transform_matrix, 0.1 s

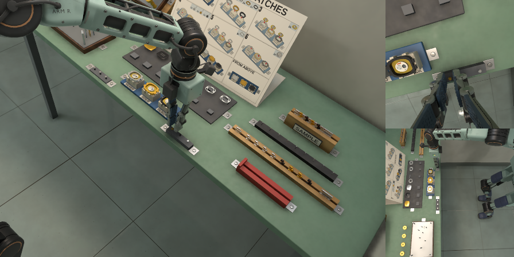R 654 -109 867, -5 0 -100, 0 -100 0, 15. Base. Camera 181 -503 1616, 51 36 -78, 67 -73 11
matrix: 0.999 0.003 -0.051 0.654 0.003 -1.000 0.002 -0.109 -0.051 -0.002 -0.999 0.867; gripper: 0.015
base: 0.000 0.000 0.000

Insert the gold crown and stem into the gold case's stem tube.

matrix: 0.999 0.004 -0.050 0.656 0.004 -1.000 0.002 -0.108 -0.050 -0.002 -0.999 0.861
